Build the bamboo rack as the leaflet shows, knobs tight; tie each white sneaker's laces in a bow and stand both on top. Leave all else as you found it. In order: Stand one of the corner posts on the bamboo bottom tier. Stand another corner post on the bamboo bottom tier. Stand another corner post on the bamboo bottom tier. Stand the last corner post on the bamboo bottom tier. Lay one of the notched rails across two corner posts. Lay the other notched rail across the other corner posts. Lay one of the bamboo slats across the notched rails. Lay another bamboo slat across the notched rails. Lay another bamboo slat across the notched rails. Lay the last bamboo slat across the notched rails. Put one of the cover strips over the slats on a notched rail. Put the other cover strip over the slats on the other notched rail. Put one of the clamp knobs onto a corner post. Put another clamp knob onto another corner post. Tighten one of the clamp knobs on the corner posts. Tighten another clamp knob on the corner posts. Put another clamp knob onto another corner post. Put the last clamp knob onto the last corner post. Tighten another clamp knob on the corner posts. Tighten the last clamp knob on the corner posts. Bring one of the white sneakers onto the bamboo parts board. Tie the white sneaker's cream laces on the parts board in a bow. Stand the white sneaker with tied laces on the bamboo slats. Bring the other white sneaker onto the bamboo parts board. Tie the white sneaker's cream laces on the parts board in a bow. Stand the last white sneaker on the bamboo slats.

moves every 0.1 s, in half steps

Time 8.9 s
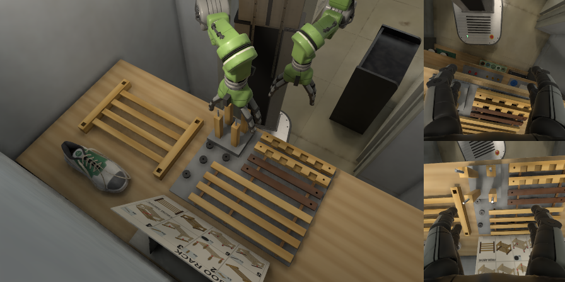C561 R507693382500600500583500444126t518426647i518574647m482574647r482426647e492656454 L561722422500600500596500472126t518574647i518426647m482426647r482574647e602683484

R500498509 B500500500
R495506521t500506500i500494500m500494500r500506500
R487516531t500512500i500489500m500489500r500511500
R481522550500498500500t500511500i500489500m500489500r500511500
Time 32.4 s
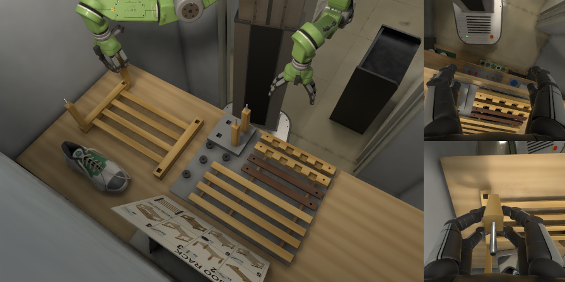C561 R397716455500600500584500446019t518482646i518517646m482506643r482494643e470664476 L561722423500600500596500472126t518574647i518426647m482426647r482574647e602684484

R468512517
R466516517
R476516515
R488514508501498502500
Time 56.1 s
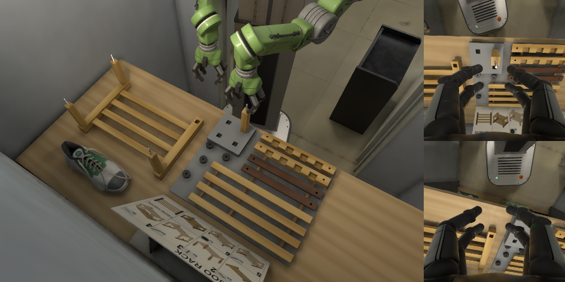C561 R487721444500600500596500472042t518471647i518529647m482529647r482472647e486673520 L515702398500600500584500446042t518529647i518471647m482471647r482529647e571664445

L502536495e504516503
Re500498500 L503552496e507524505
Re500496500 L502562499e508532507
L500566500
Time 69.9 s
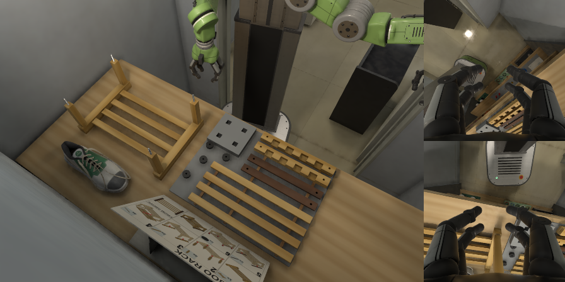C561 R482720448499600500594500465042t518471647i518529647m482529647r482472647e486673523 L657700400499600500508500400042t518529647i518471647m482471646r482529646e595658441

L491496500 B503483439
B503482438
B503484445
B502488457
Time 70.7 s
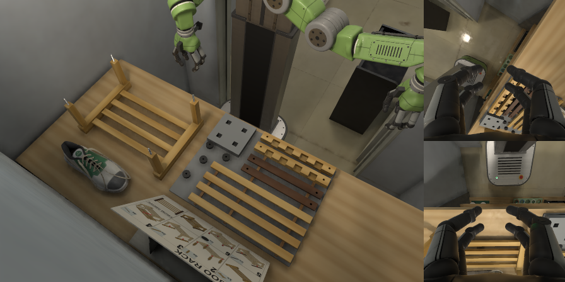C561 R467721462500600500585500447042t518471647i518529647m482529647r482472647e487673535 L629700380500600500488500401042t518529647i518471647m482471646r482529646e575658431

B501499496
B501498494
B501497492
B500497491
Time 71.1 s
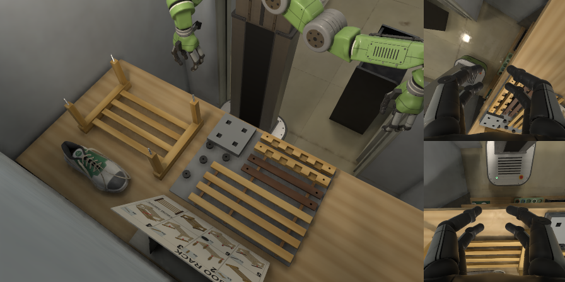C561 R465721463500600500584500446042t518471647i518529647m482529647r482472647e487673536 L625699378500600500486500401042t518529647i518471647m482471646r482529646e574658430

B500497490
B501497489
B501497487
B501496486
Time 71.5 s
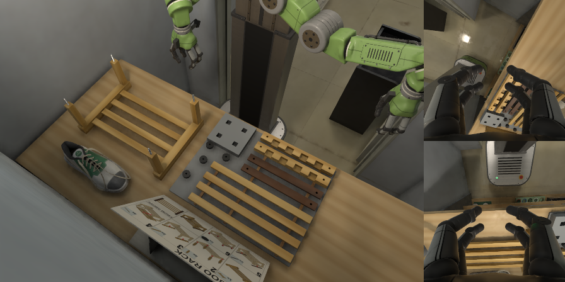C561 R464721466500600500582500443042t518471647i518529647m482529647r482472647e487673537 L620700375500600500482500402042t518529647i518471647m482471646r482529646e570658429

B501496485
B501496484
B501496483
B501495483
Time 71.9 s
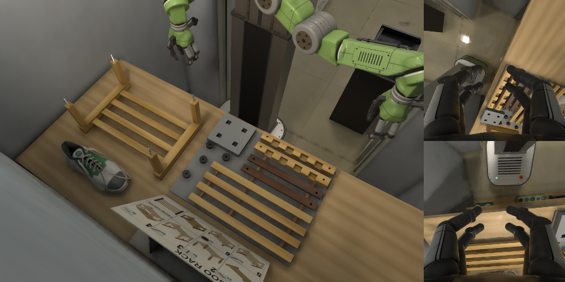C561 R461721470500600500579500439042t518471647i518529647m482529647r482472647e488673540 L613699372500600500478500403042t518529647i518471647m482471646r482529646e566658428

B501495483
B501495482
B501495481
B501495482
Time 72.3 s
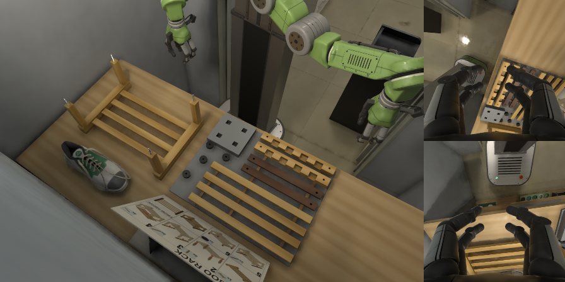C561 R458721474500600500576500435042t518471647i518529647m482529647r482472647e488673543 L604699368500600500472500404042t518529647i518471647m482471646r482529646e561658427

B501495482
B501495482
B501495482
B501495483
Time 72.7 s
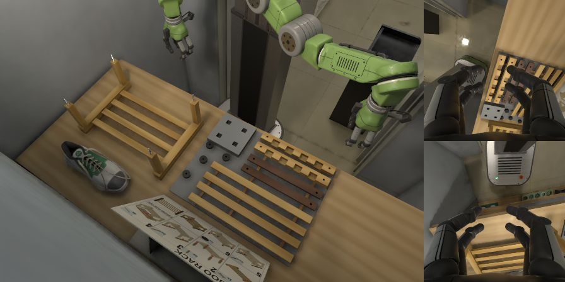C561 R455721479500600500572500431042t518471647i518529647m482529647r482472647e489673546 L596699365500600500467500405042t518529647i518471647m482471646r482529646e555658426

B501495484
B501496484
B501496485
B501496486
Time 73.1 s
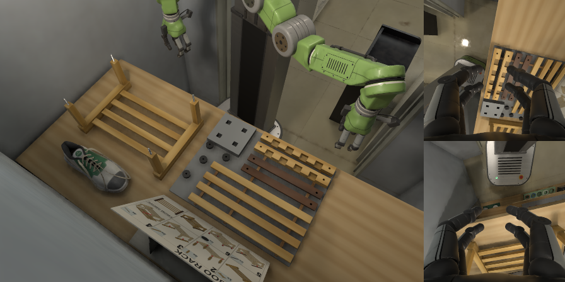C561 R453721483500600500569500428042t518471647i518529647m482529647r482472647e490673548 L588699363500600500463500407042t518529647i518471647m482471646r482529646e551658426

B501496488
B501497489
B500497490
B500498491
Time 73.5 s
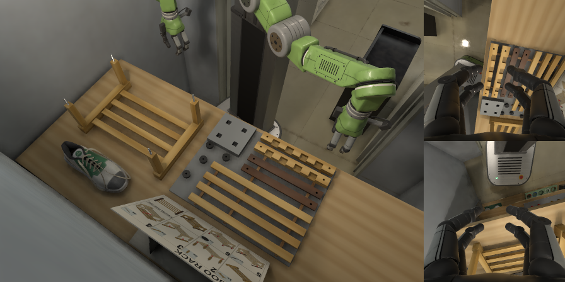C561 R452721485500600500567500426042t518471647i518529647m482529647r482472647e491673550 L584699362500600500460500408042t518529647i518471647m482471646r482529646e547658425

B500498492
B501499494
B501499496
B500499497
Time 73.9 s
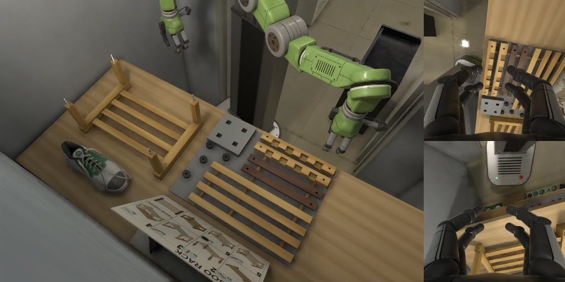C561 R451721487500600500566500424042t518471647i518529647m482529647r482472647e491673551 L581699361500600500459500409042t518529647i518471647m482471646r482529646e545658425

hold
hold
hold
hold
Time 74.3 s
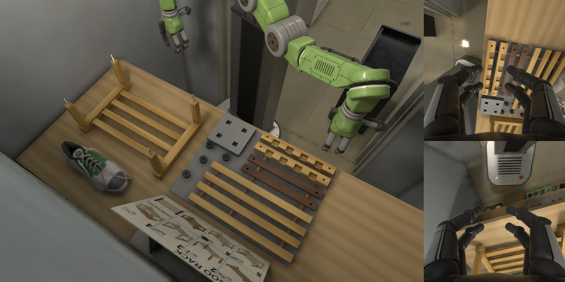C561 R451721487500600500565500424042t518471647i518529647m482529647r482472647e491673551 L580699361500600500458500409042t518529647i518471647m482471646r482529646e545658425

hold
hold
hold
hold
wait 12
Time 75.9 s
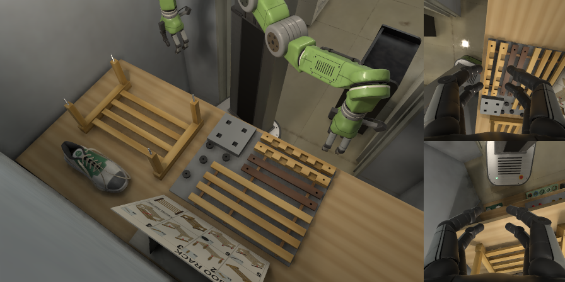C561 R451721487500600500565500424042t518471647i518529647m482529647r482472647e492673551 L580699361500600500458500409042t518529647i518471647m482471646r482529646e545658425

L501520502500502500500t500499500i500501500m500501500r500499500
L504542503500506500500
L509566504500510500500
L510582506499512498500
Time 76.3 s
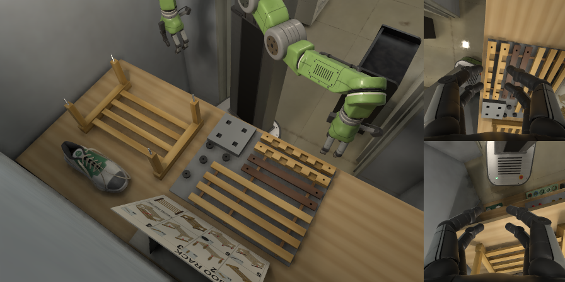C561 R451721487500600500565500424042t518471647i518529647m482529647r482472647e492673551 L581708361500600501455500411040t518528647i518472647m482472646r482528646e545663426

L506590512497512499500
L501588520497512499500
L499572521499510498500
L499552516499508498500
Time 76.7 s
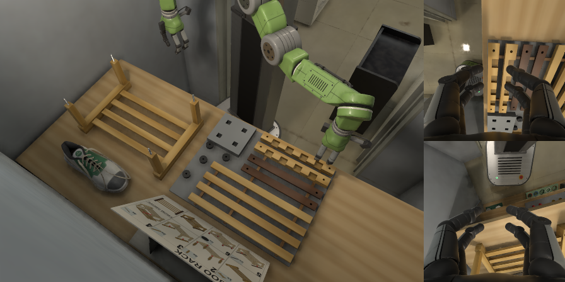C561 R451721487500600500565500424042t518471647i518529647m482529647r482472647e492673551 L582725364500600500448500415040t518528647i518472647m482472646r482528646e543671430

L498528510
hold
hold
L500500500
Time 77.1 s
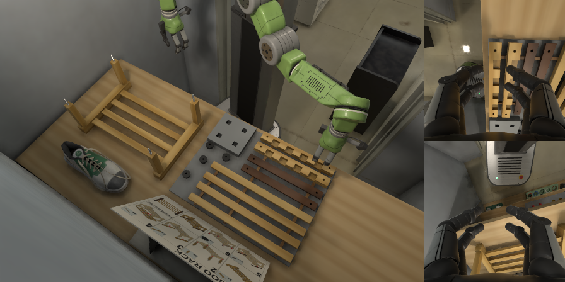C561 R451721487500600500565500424042t518471647i518529647m482529647r482472647e492673551 L582729365500600500446500416040t518528647i518472647m482472646r482528646e543673431

L501504502
L502522504
L502544504501500502500
L502558504
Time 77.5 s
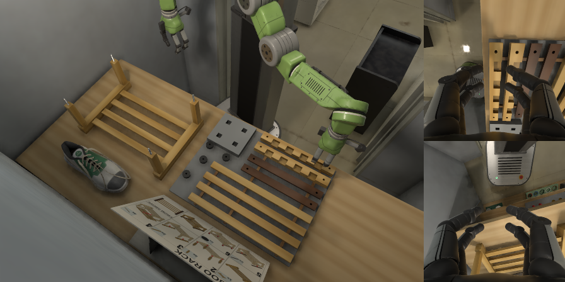C561 R451721487500600500565500424042t518471647i518529647m482529647r482472647e492673551 L583734366500600500446500416040t518528647i518472647m482472646r482528646e543674431

L504562503
L502556504
L499544503
L498524501
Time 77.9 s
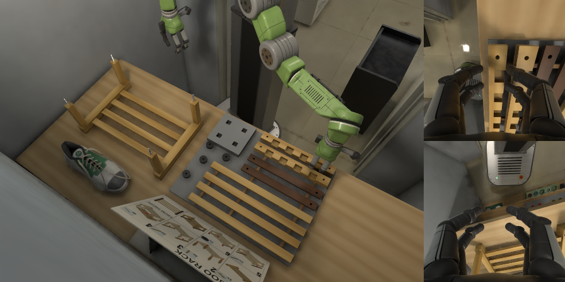C561 R451721487500600500565500424042t518471647i518529647m482529647r482472647e492673551 L583746366499600501446500416040t518528647i518472647m482472646r482528646e543678431

hold
hold
Lt500497500i500503500m500502501r500498501
Lt500494500i500505500m500504500r500496500
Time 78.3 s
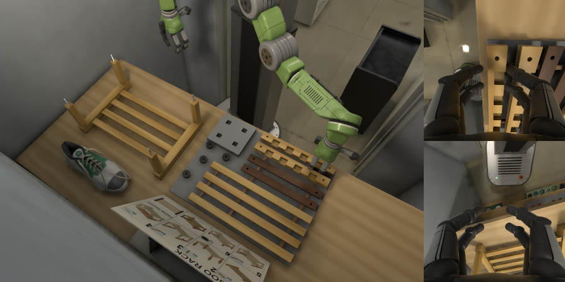C561 R451721487500600500565500424042t518471647i518529647m482529647r482472647e492673551 L583747366500600500446500416039t518527647i518473647m482472647r482527646e543678431

Li500505500m500505500r500499500
Lt500495500i500505500m500506500r500501500
Lt500499500i500501500m500501500r500499500
Lt500491497i500513496m500512496r500486496
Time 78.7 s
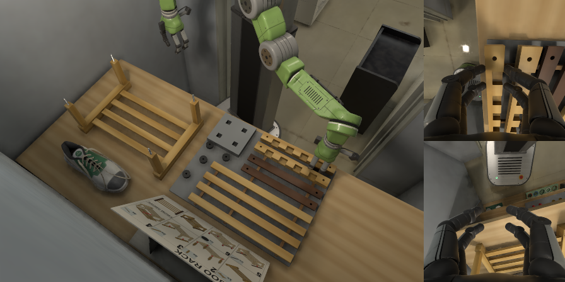C561 R451721487500600500565500424042t518471647i518529647m482529647r482472647e492673551 L583747366500600500446500416030t518523647i518477647m482477647r482526647e543678431

Lt500483493i500524490m500523491r500474491
Lt500479491i500529487m500528488r500471488
Lt500481492i500527488m500525489r500474489
Lt500482493m500524490r500476490
L500494500t500483493i500526489
L500476500m500523490
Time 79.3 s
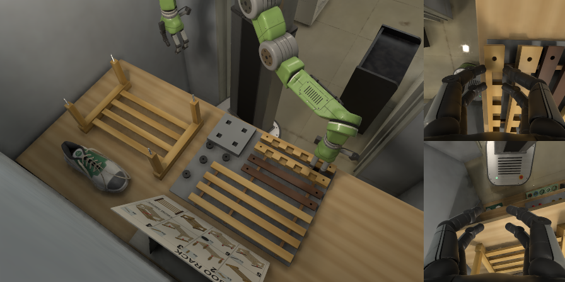C561 R451721487500600500565500424042t518471647i518529647m482529647r482472647e492673551 L583747366500600500446500416026t518521646i518479646m482479646r482522646e543678431

L498454501i500525490r500477491
L498434501
L495420498
L485406492
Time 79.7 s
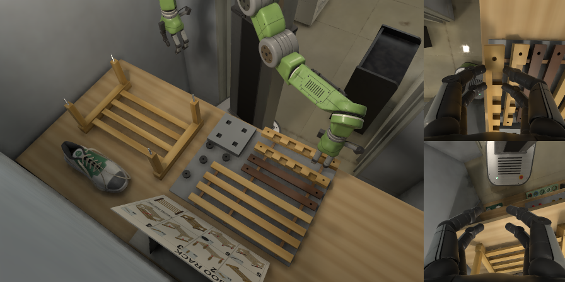C561 R451721487500600500565500424042t518471647i518529647m482529647r482472647e491673551 L583734365500600500446500416026t518521646i518479646m482479646r482522646e543675431

L477396485
L470392482
L467392479501498502500
L456400476501494502500
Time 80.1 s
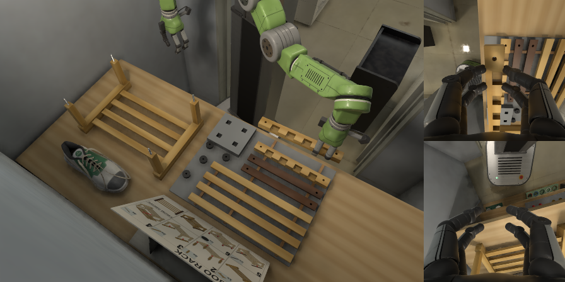C561 R451721487500600500565500424042t518471647i518529647m482529647r482472647e491673551 L577712362500600499446500416026t518521646i518479646m482479646r482522646e543667429

L443412469501488502500
L423442461501478502500
L408470453501468502500
L397490452501466502500
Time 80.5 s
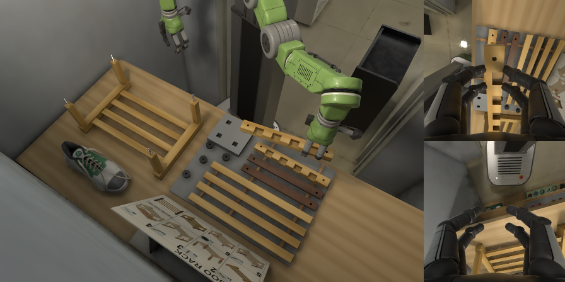C561 R451721487500600500565500424042t518471647i518529647m482529647r482472647e491673551 L562700354500600500460500408026t518521646i518479646m482479646r482522646e541661425

L393494454501468502500e481500472
L392496461499472503500e478496475
L392496470499474503500e476494481
L390496487498476501500e475498490
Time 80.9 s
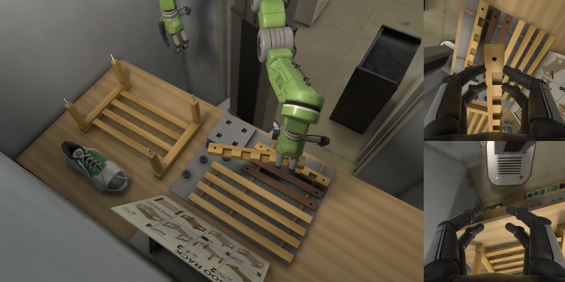C561 R451721487500600500565500424042t518471647i518529647m482529647r482472647e492673551 L542699347500600500478500402026t518521646i518479646m482479646r482522646e536660419

L387496504498476501500e472500499
L388496515499478503500e473502505
L388496522499478503500e474500507
L390496527499480503500e474500507
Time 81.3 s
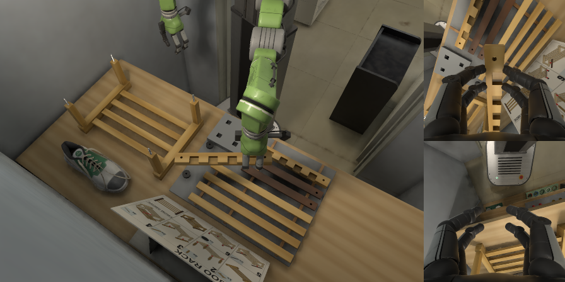C561 R451721487500600500565500424042t518471647i518529647m482529647r482472647e491673551 L518699348501600500495500400026t518521646i518479646m482479646r482522646e530660420

L392496531499480503500e474500507
L393496537499480503500e475500508
L396496543499480503500e475500508
L398496551499480503500e477500512
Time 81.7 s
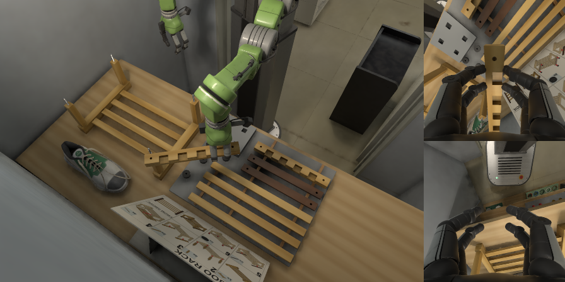C561 R451721487500600500565500424042t518471647i518529647m482529647r482472647e491673551 L493698356501600499512499401026t518521646i518479646m482479646r482522646e524660422

L402496555502480504500e476500510
L405496560502480504500e476500510
L408498566499478503500e476500515
L412496570499478503500e477498516
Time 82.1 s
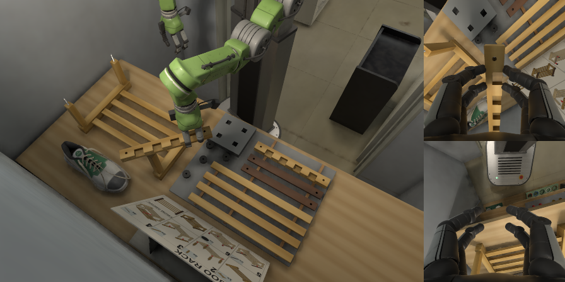C561 R451721487500600500565500424042t518471647i518529647m482529647r482472647e491673551 L472698369501600500527499404026t518521646i518479646m482479646r482522646e519660425

L417496574501478502500e477498516
L419496578502476504500e476500515
L423496582500476504500e481498519
L437496591499474503500e488498524
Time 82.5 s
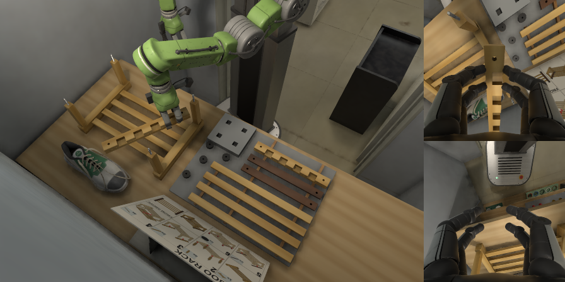C561 R451721487500600500565500424042t518471647i518529647m482529647r482472647e491673551 L455698385500600500543500410026t518521646i518479646m482479646r482522646e514659428

L449496598501472502500e492504529
L465496606501468502500e502510530
L475496609501466502500e508508534
L471496605501470502500e501502529
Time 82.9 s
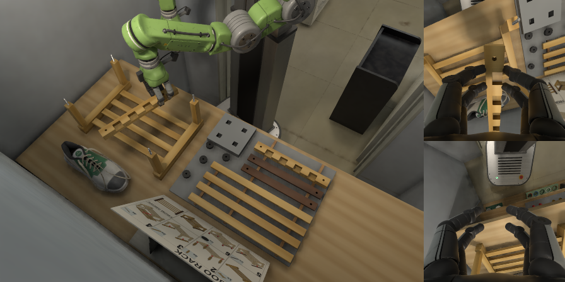C561 R451721487500600500565500424042t518471647i518529647m482529647r482472647e491673551 L447697407501600499563499422026t518521646i518479646m482479646r482522646e514660435

L458496598501474502500e486498521
L439498588501478502500e464494517
L422498576501484502500e446486512
L411498566501486502500e433478510
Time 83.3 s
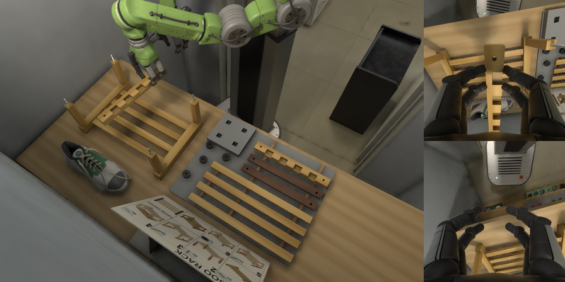C561 R451721487500600500565500424042t518471647i518529647m482529647r482472647e491673551 L435697427501600499574499433026t518521646i518479646m482479646r482522646e506658439

L406498562502486504500e425478512
L403498557502488504500e417480514
L400496551500488504500
L400496547500488504500
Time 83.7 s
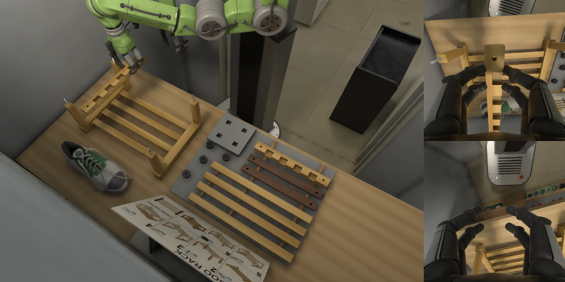C561 R450721487500600500565500424042t518471647i518529647m482529647r482472647e491673551 L415697439502600500581499441026t518521646i518479646m482479646r482522646e488653442

L403496543500490504500
L418496533500492504500
L439494525500494504500
L468496512500496504500
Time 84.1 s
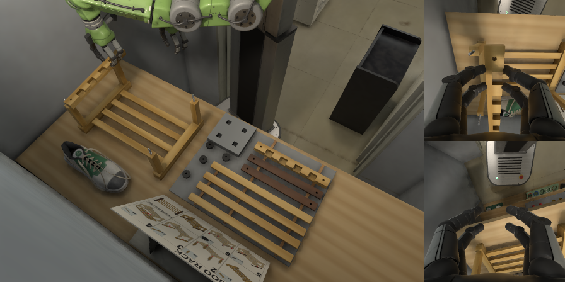C561 R450721488500600500565500424042t518471647i518529647m482529647r482472647e491673551 L398697447502600500584498446026t518521646i518479646m482479646r482522646e472648446

hold
hold
hold
hold
